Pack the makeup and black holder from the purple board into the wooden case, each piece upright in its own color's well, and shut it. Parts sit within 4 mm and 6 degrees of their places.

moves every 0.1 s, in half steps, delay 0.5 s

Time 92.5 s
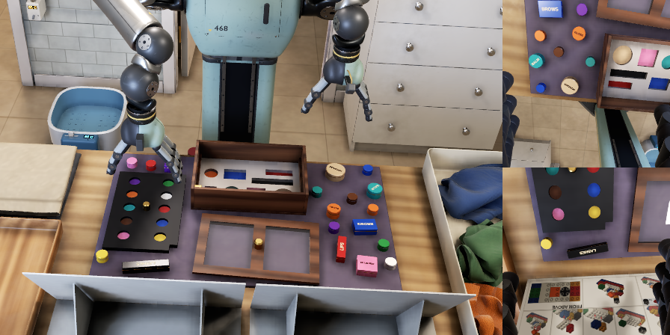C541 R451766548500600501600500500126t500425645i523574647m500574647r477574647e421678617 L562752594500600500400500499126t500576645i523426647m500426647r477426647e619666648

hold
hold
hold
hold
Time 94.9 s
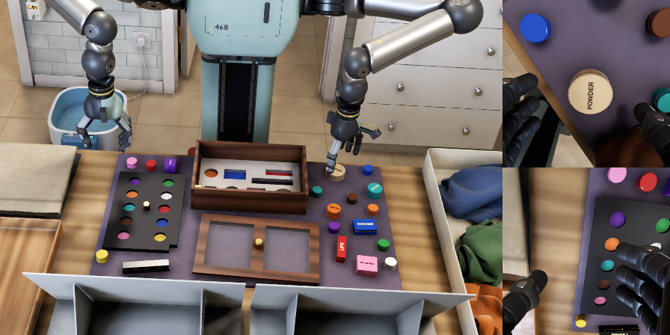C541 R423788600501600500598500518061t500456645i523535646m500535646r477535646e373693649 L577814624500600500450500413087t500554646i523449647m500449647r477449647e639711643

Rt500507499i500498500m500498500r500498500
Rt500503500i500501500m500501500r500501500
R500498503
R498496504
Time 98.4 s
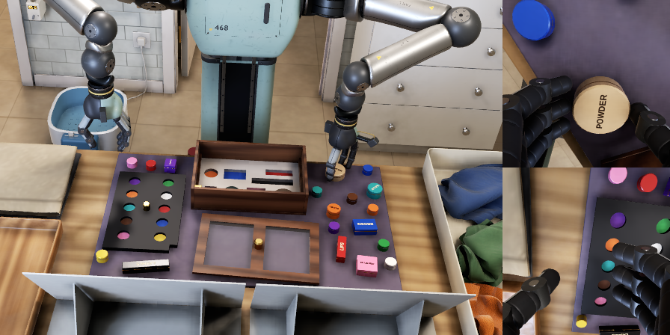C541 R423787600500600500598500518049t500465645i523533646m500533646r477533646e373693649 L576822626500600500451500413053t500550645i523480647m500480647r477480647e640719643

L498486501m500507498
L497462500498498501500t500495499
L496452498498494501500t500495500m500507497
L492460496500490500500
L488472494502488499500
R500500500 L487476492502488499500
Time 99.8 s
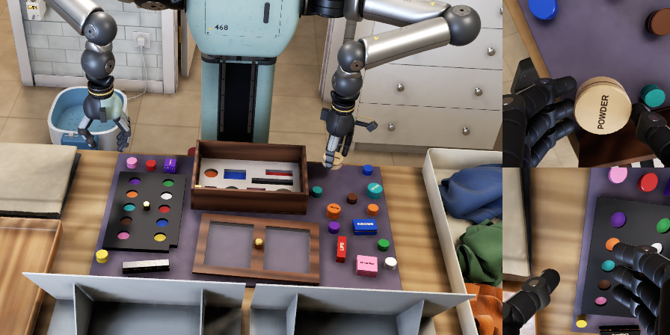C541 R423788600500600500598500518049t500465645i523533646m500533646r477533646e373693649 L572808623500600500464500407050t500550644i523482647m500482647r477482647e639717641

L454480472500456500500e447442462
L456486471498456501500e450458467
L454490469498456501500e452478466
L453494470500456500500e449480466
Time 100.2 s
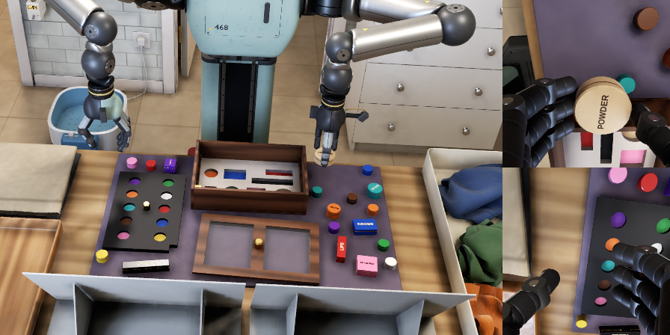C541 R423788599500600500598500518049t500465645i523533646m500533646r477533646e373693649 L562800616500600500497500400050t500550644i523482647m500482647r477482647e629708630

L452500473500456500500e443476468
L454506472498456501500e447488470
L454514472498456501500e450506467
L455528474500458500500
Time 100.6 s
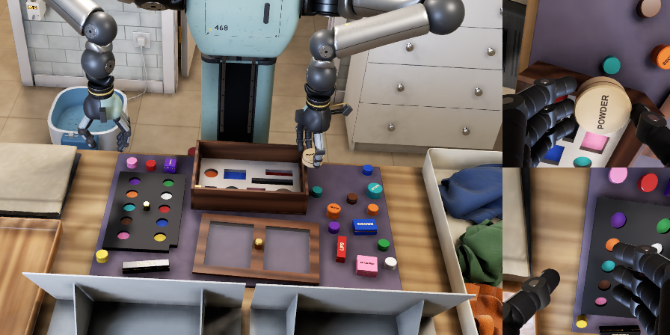C541 R423787600500600500598500518049t500465645i523533646m500533646r477533646e373693649 L552797609500600500530500405050t500550644i523482647m500482647r477482647e618699622

L462544476500462500500
L475560484498474501500
L488568494500486503500
L497560500
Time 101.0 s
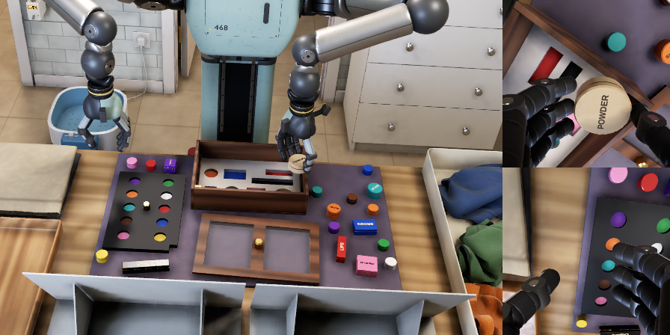C541 R422787600500600500598500518049t500465645i523533646m500533646r477533646e373693649 L542798603501600500556499417050t500550644i523482647m500482647r477482647e609696617

L501540502
L502518503
hold
L501498502
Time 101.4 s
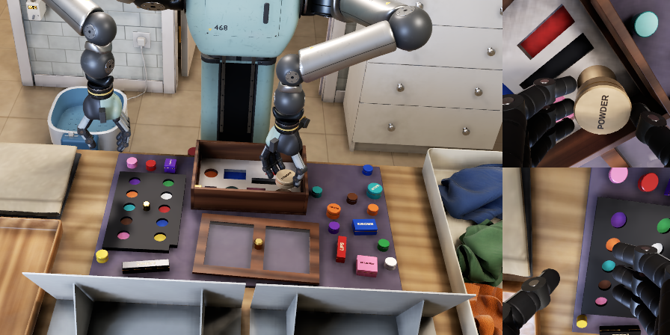C541 R422788599500600500598500518049t500465645i523533646m500533646r477533646e373693649 L535811598500600500575500434050t500550644i523482647m500482647r477482647e599705608

hold
hold
hold
hold
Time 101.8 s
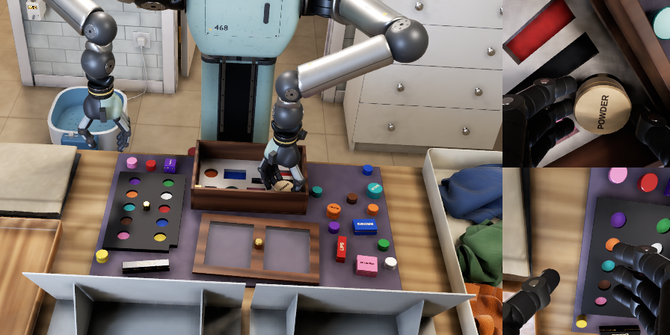C541 R422788600500600500598500518049t500465645i523533646m500533646r477533646e373693649 L535817598500600500575500434050t500550644i523482647m500482647r477482647e599709607

L502496503
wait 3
L503500500
L502504499
L503506500
L501508502
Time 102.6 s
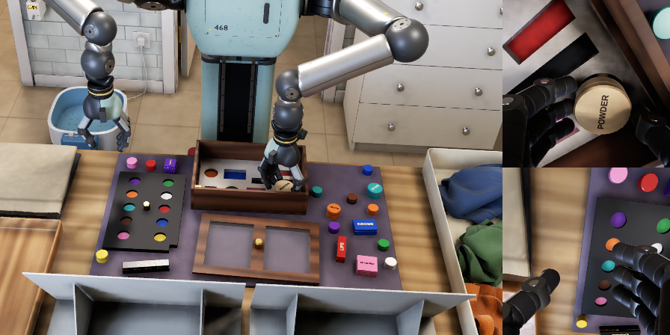C541 R423788600500600500598500518049t500465645i523533646m500533646r477533646e373693649 L535816598500600500575500434050t500550644i523482647m500482647r477482647e599709607

L501508502
L501510502
L502510503
L501510504
hold
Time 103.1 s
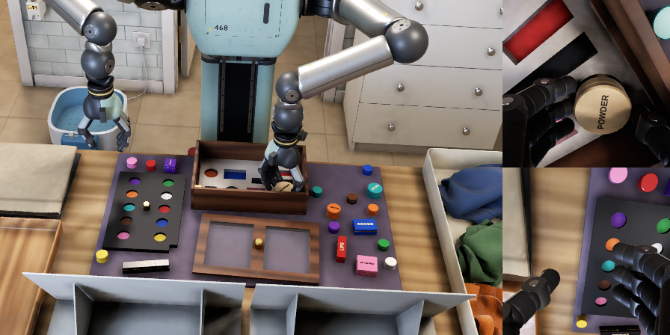C541 R423788600500600500598500518049t500465645i523533646m500533646r477533646e373693649 L535818598500600500575500434050t500550644i523482647m500482647r477482647e599710607

L501500502
hold
hold
Lt500513499i500495500m500492500r500492500
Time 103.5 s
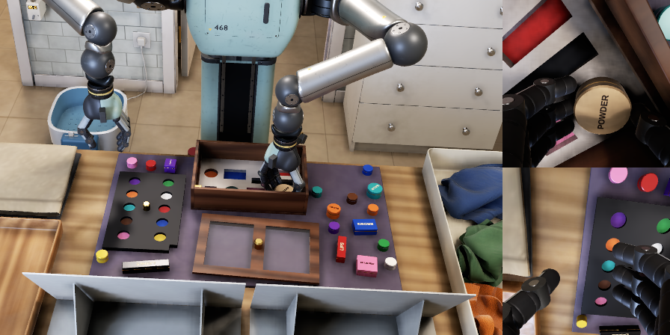C541 R423788600500600500598500518049t500465645i523533646m500533646r477533646e373693649 L535820598500600500575500434050t500550644i523482647m500482647r477482647e598712607

Lt500517497m500491499r500491499
Lt500520496r500492500
Lt500505499m500497500r500499500
Lt500500501m500501501
Lt500495503m500503501r500503500
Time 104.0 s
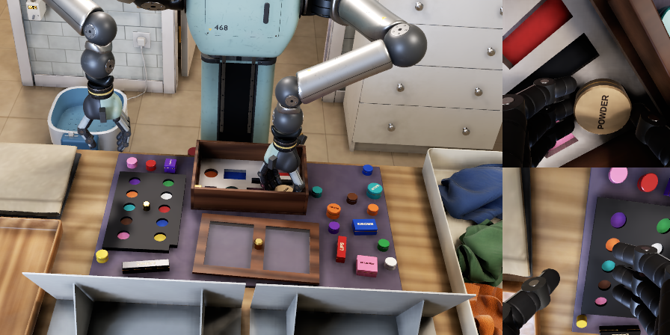C541 R423788600500600500598500518049t500465645i523533646m500533646r477533646e373693649 L535820598500600500575500434052t500551644i523481647m500481646r477481647e598712607

Lt500492504
Lt500492503
Lt500495500
Lt500499499
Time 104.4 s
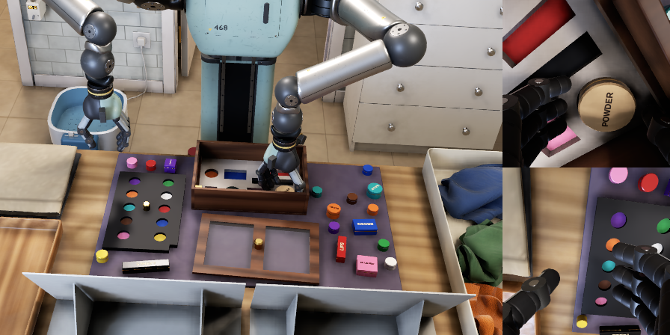C541 R422788600501600500598499518049t500465645i523533646m500533646r477533646e373693649 L535820598500600500575500434070t500562643i523477647m500475646r477475646e598712607

hold
hold
L501472502t500486500i500484500m500484500r500484501
L503444500r500484500
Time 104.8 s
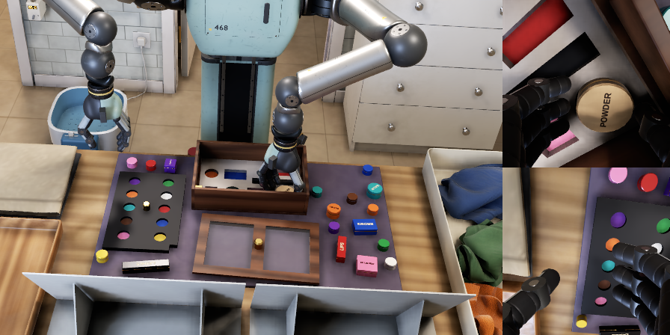C541 R423788600500600500598500518049t500465645i523533646m500533646r477533646e373693649 L535820598500600500575500434059t500554646i523477647m500477647r477477646e598712607

L506426498499498498500
L513426490499496498500
L527438470500492500500r500498500
L546458448502484499500
L565480426502478499500
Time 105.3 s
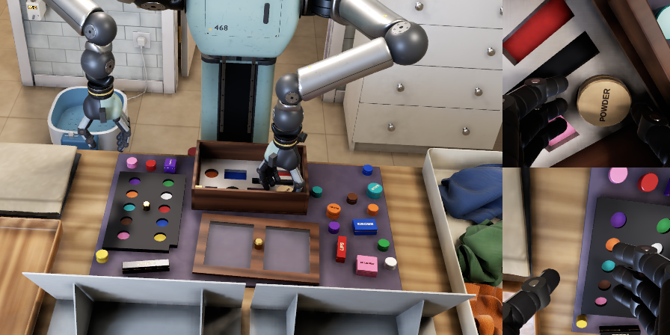C541 R423788599500600500598500518049t500465645i523533646m500533646r477533646e373693649 L535815598500600500575500434062t500547645i523467647m500467647r477467647e599709608

L577496412500474500500
L582508406500472500500
L580518407500472500500e508514501
L580526407500472500500e499516496
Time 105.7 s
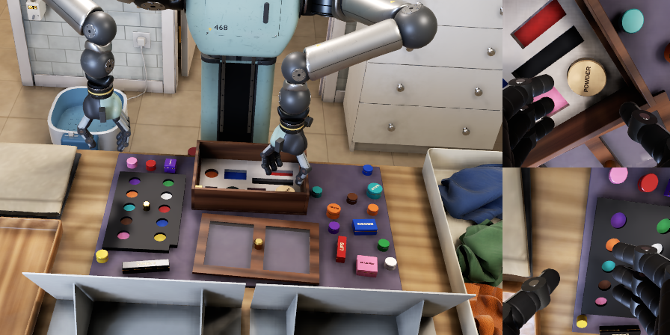C541 R422788600501600500598499518049t500465645i523533646m500533646r477533646e373693649 L541802591501600500579499439062t500541645i523462647m500462647r477461646e605702612

L576528408497472500500e493522490
L576532408497472500500e481530482
L574534412500474500500e469532476
L570536420500476500500
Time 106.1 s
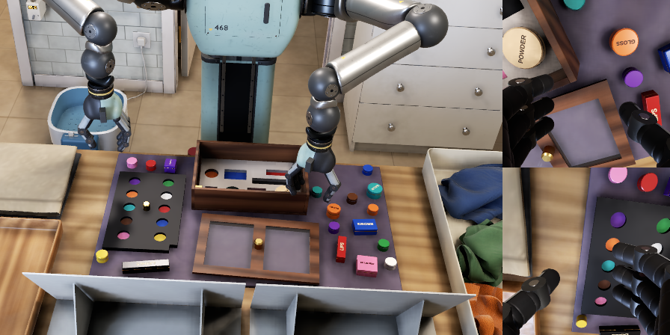C541 R423787600500600500598500518049t500465645i523533646m500533646r477533646e373693649 L558803571500600501590500456062t500541645i523462647m500462647r477461647e610704615

L562534429497478500500
L546528445497482500500
L532520463499488498500
L517510482499494498500
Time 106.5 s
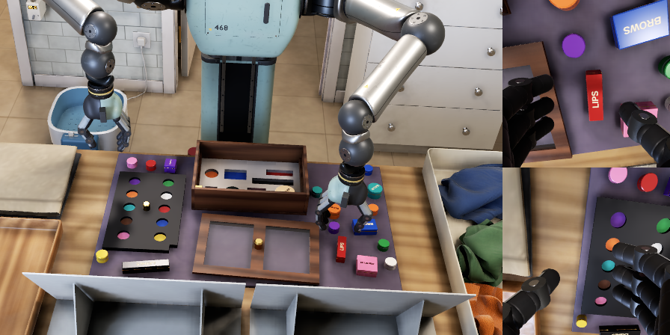C541 R423787600500600500598500518049t500465645i523533646m500533646r477533646e373693649 L575810551500600501597500476062t500541645i523462647m500462647r477461647e607709611

hold
hold
hold
L501500502
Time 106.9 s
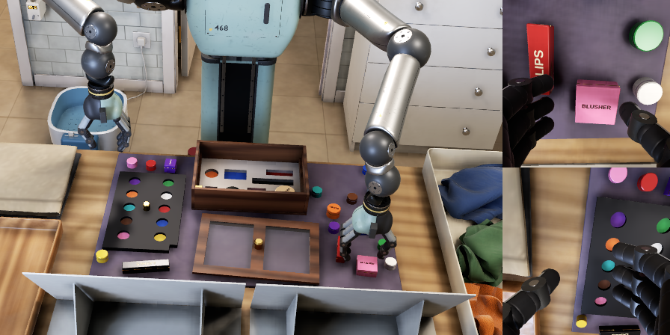C541 R423788599500600500598500518049t500465645i523533646m500533646r477533646e373693650 L586816538500600501599500489062t500541645i523462647m500462647r477461647e599717607

hold
L501504502t500497500i500502500m500502500r500503500
L503508498t500495499i500503500m500503500
L503514498500502500500t500499500i500501500m500501500r500501500
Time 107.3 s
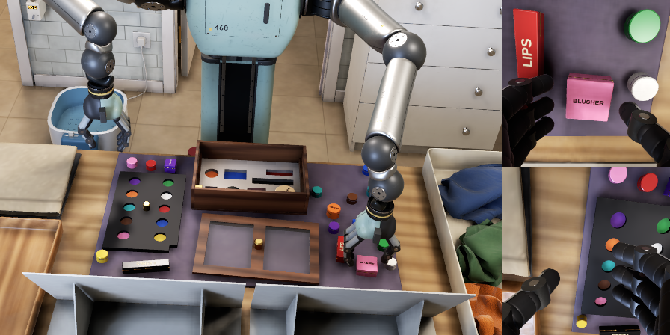C541 R423788600500600500598500518049t500465645i523533646m500533646r477533646e373693650 L587816538500600500599500489062t500541645i523462647m500462647r477461647e599717606

L502520499t500497500i500502500m500502500r500502500
L501520502t500499500i500501500m500501500r500501500
L501514504
L502508503
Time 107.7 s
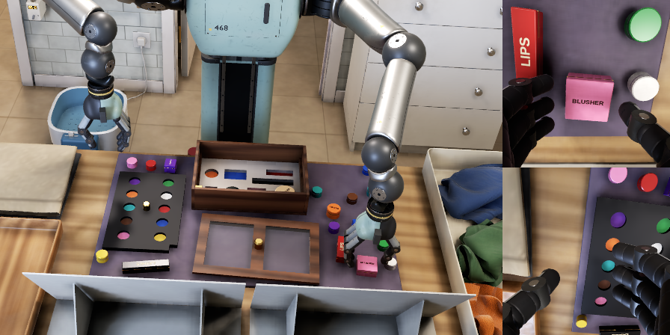C541 R423788600500600500598500518049t500465645i523533646m500533646r477533646e373693650 L587817537500600500599500489060t500540645i523462647m500462647r477462647e598718606

L501502502
hold
L500498503
hold
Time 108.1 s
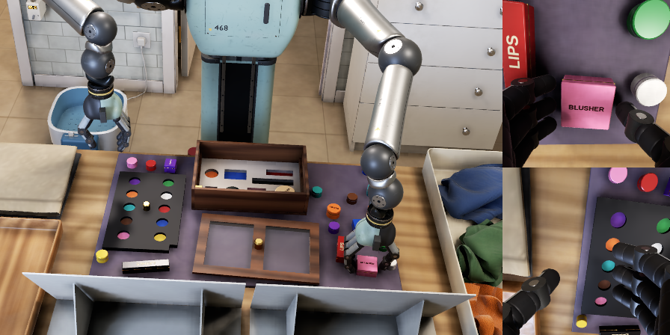C541 R423788600500600500598500518049t500465645i523533646m500533646r477533646e373693650 L587822537500600500599500488056t500537645i523464647m500464647r477464647e597721605

Lt500494500i500507500m500507500r500507500
hold
hold
hold
Lt500496500
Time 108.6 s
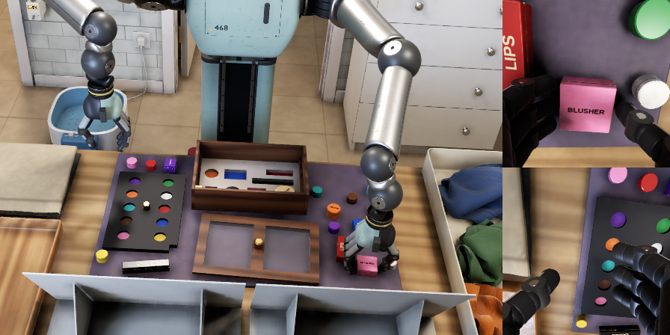C541 R423788600500600500598500518049t500465645i523533646m500533646r477533646e373693650 L587822536500600500599500489056t500537645i523464647m500464647r477464647e596721605

Lt500494500i500502500m500502500r500502500
Lt500493499i500503499m500503499
Lt500492499i500504499m500504499r500504499
Lt500492498i500505499m500505498r500505499
Lt500491498i500505499m500506499r500506499
Li500506499
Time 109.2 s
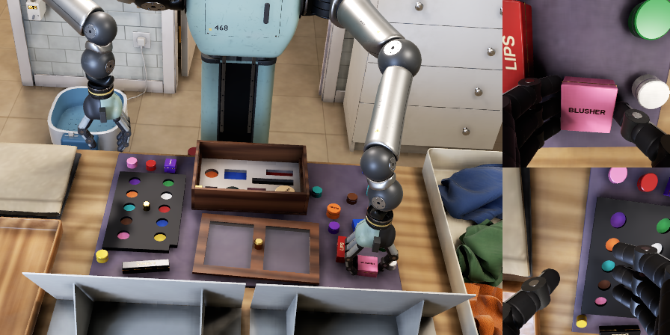C541 R423788600500600500598500518049t500465645i523533646m500533646r477533646e373693650 L587822536500600500599500489045t500532645i523470647m500469647r477470647e596721605

hold
hold
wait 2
L501498504
hold
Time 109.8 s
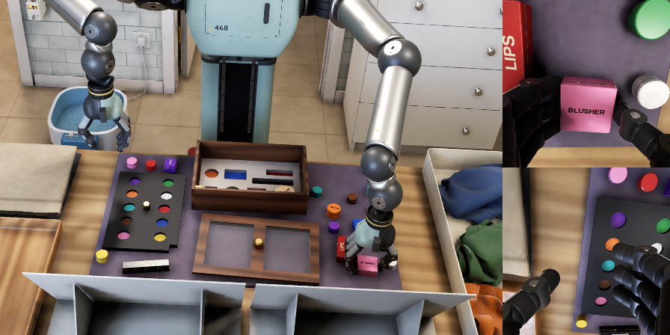C541 R423788600500600500598500518049t500465645i523533646m500533646r477533646e373693650 L587822536500600500599500489044t500532645i523470647m500470647r477470647e596721605

L500498503
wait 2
L496476508
L488452514
L468440531498498501500
L448442554
L430446567500498500500e526458518
L418452577502496499500
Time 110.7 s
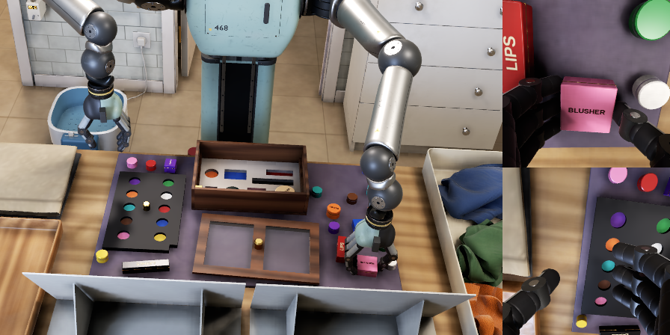C541 R423788600500600500598500518049t500465645i523533646m500533646r477533646e373693650 L587822537501600500599500489044t500532645i523470647m500470647r477470647e597720606

L413460580502496499500
L414468579500496500500e501480504
L411472582500496500500e488468501
L414476582501496502500e476470495
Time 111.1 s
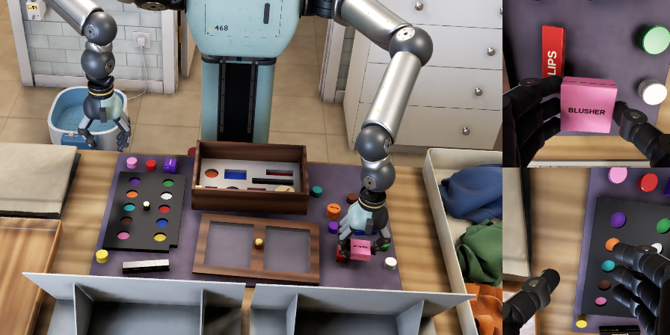C541 R423787600500600500598500518049t500465645i523533646m500533646r477533646e373693650 L578810545500600499599500490044t500532645i523470647m500470647r477470647e605711610

L412480583501496502500
L410486583501496502500e462482486
L411496582e447478482
L412504583500496500500e442490479
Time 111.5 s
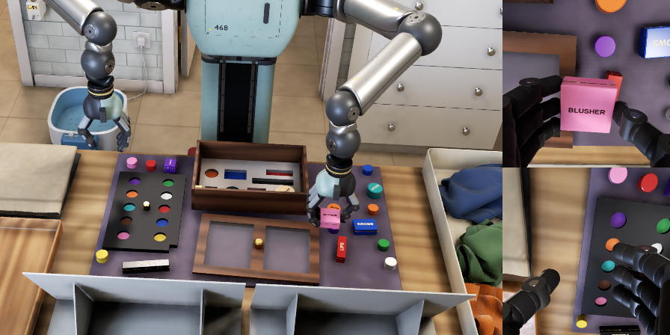C541 R423788600500600500598500518049t500465645i523533646m500533646r477533646e373693649 L558802561501600499600499493044t500532645i523470647m500470647r477470647e606704612

L421518574500496500500e445510476
L430532567501496502500e442520476
L453548548e459534478
L476558525e470542483
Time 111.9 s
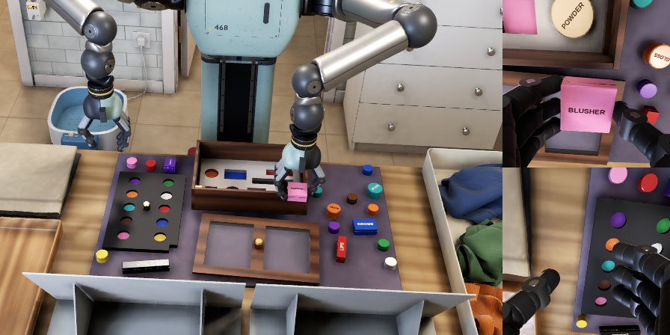C541 R423787600500600500598500518049t500465645i523533646m500533646r477533646e373693649 L541799577500600499600500496044t500532645i523470647m500470647r477470647e601701610

L491560512
L498552504
L501528502
hold
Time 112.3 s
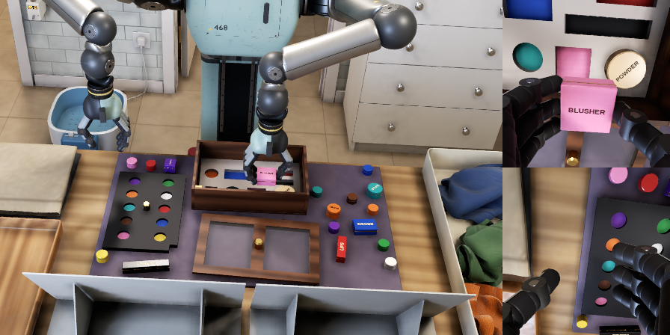C541 R422788600500600500598500518049t500465645i523533646m500533646r477533646e373693649 L522805594500600499600500498044t500532645i523470647m500470647r477470647e586703604

hold
hold
hold
hold
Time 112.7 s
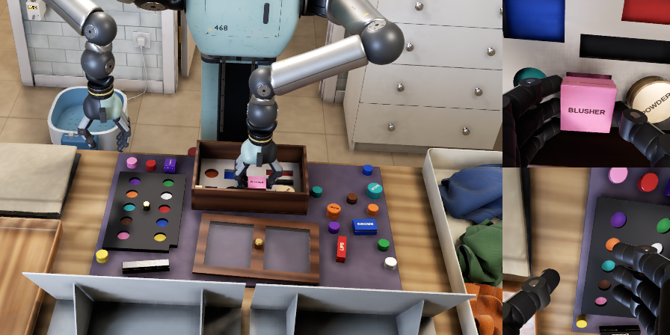C541 R423788599500600500598500518049t500465645i523533646m500533646r477533646e373693649 L519817596500600500600500499044t500532645i523470647m500470647r477470647e584710602

L503498500
hold
hold
hold
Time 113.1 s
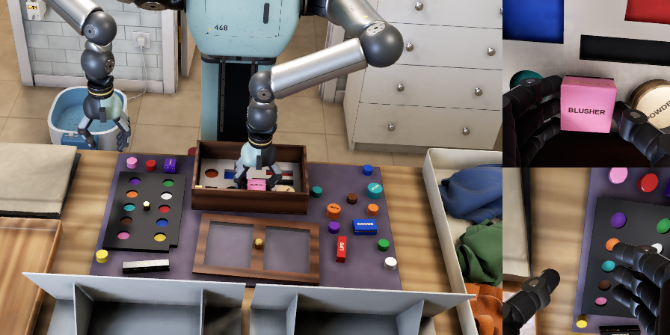C541 R422788600500600500598500518049t500465645i523533646m500533646r477533646e373693649 L519817596500600500600500499044t500532645i523470647m500470647r477470647e584710602

L504502499
L504504499500498500500
L503506500
L501506502
L501508502
L501508502
L501508502
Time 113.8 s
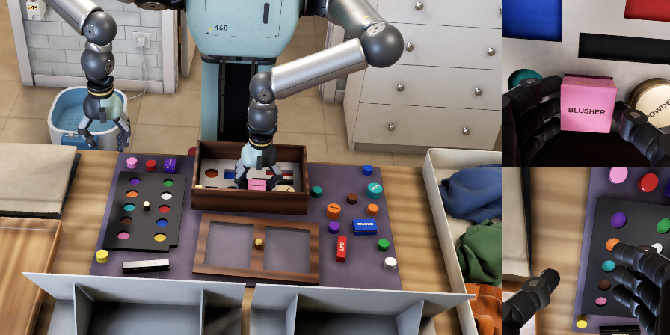C541 R422788600500600500598500518049t500465645i523533646m500533646r477533646e373693649 L520818595500600500600500499044t500532645i523470647m500470647r477470647e584711602

L501506502
hold
L502502503t500499500i500501500m500501500r500501500
Lt500499499
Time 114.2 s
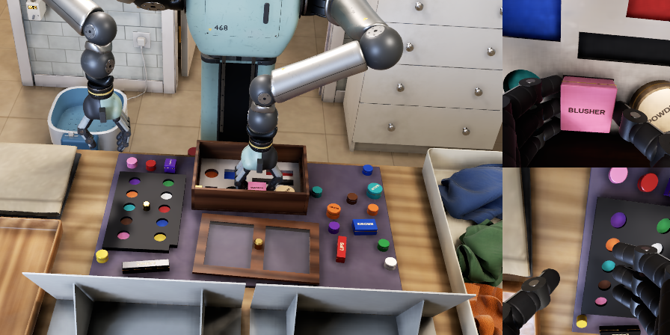C541 R422788600500600500598500518049t500465645i523533646m500533646r477533646e373693649 L520820595500600500600500500044t500532645i523470647m500470647r477470647e584712602

Lt500498499
Li500501500m500501500r500501500
Lt500498500i500501500m500501500r500500501
Lt500499500i500499500m500499500r500499500
Lt500501500
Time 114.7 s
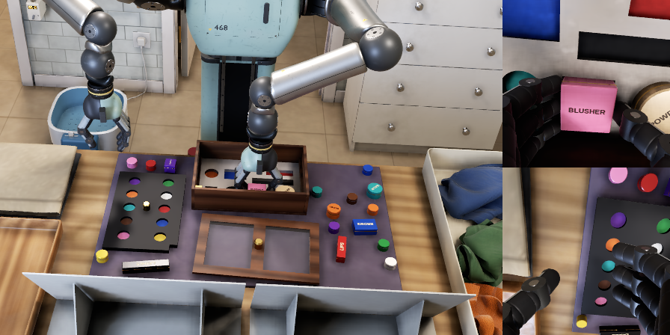C541 R422788600500600500598500518049t500465645i523533646m500533646r477533646e373693649 L520820595500600499600500499044t500532645i523470647m500470647r477470647e584713602

Li500498500m500498500r500498500
Lt500501500r500498500
Lt500504500i500496500m500496500r500496500
Li500495500m500495500r500495500
Lt500505500i500495500m500495500r500495500
Li500496500m500496500r500496500
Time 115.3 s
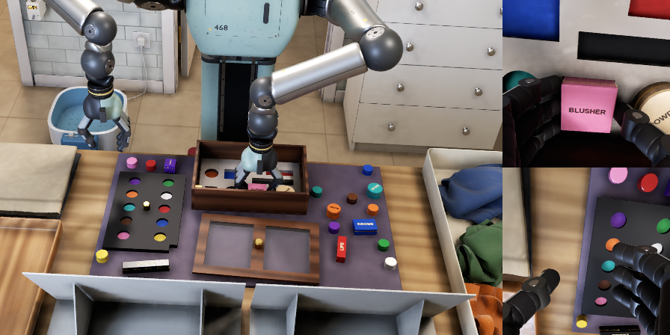C541 R422788600500600500598500518049t500465645i523533646m500533646r477533646e373693649 L520820595500600500600500499046t500534645i523470647m500470647r477470646e584713602

Li500497500m500497500r500497500
hold
Lr500498501
Lt500502501
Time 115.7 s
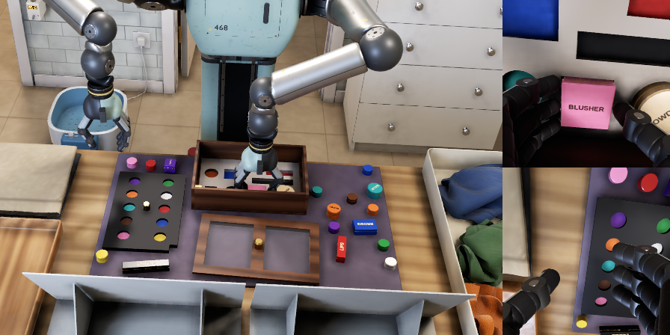C541 R423788600500600500598500518049t500465645i523533646m500533646r477533646e373693649 L520820595500600500600500499052t500536645i523466647m500467646r477467646e584713602

L501500502t500499500r500499500
L501496502t500495499i500503500m500502500r500502500
L501490502t500492499i500505500m500505500r500504500
L502472503t500492499
L504454502t500502500i500499500m500500501r500499500
L506438498i500498500m500498500r500498500
L511430494e515452514
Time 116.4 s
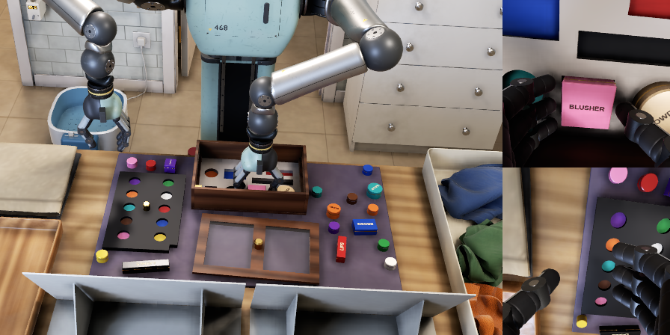C541 R422788600500600500598500518049t500465645i523533646m500533646r477533646e373693649 L520820595500600500600500499056t500538645i523463646m500463646r477465646e584713602

L528438481500502500500
L546456465500504503500
L568478447501504504500
L587494432502504506500
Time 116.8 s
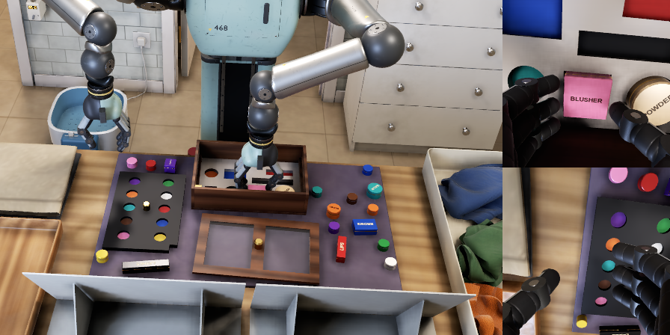C541 R422788600500600500598500518049t500465645i523533646m500533646r477533646e373693649 L520813595500600500600500499048t500532644i523466646m500467647r477467646e586707603

L593508428502506506500e561506524
L593518428499506506500e548510521
L592526429499506506500e540516517
L592530429499506506500
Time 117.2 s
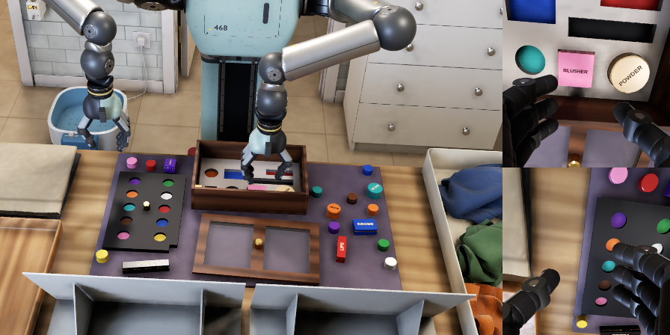C541 R422788600501600500598499518049t500465645i523533646m500533646r477533646e373693649 L527802589499600499600501497053t500536644i523465646m500465646r477466646e596701608

L589534428499506506500
L590538430501506504500
L580536437501506504500
L569532446498504504500
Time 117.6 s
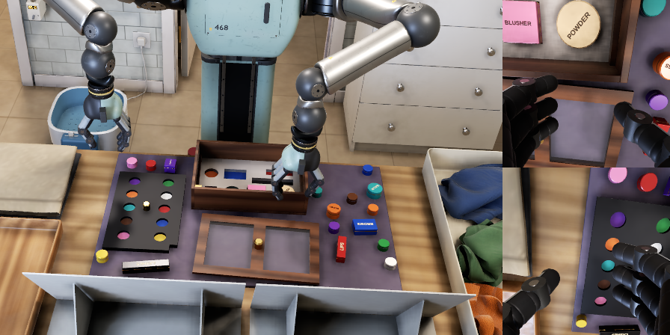C541 R423788600500600500598500518049t500465645i523533646m500533646r477533646e373693649 L547804573494600501600506493053t500536644i523465646m500465646r477466646e607703613

L552528459498502504500e493534490
L535520474500502503500e490530490
L519510488
L506502498
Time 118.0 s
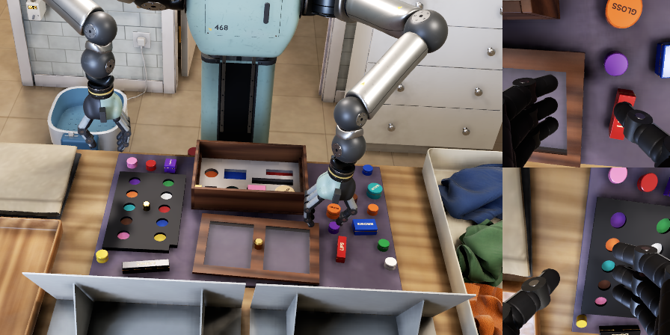C541 R423787600500600500598500518049t500465645i523533646m500533646r477533646e373693649 L565811559490600502599510489053t500536644i523465646m500465646r477466646e610708614

hold
hold
hold
hold
